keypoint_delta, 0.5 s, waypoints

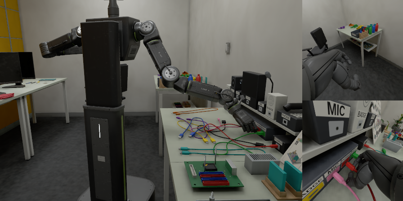R 477 386 1007, 44 89 11, 24 0 -97, 8, tips 14 25 90, 15 54 91, 5 37 62, -8 34 56, -18 33 50. L -373 142 1822, 48 87 -13, -25 0 -97, 20, tips 14 -17 91, 14 -62 91, 5 -36 62, -8 -34 55, -18 -33 50. Base. Camera 404, 0 22 97, 100 1 0

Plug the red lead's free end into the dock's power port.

R501496501504502482496502497t501509497i501491496m500499497r500500497l501500497 B500500500
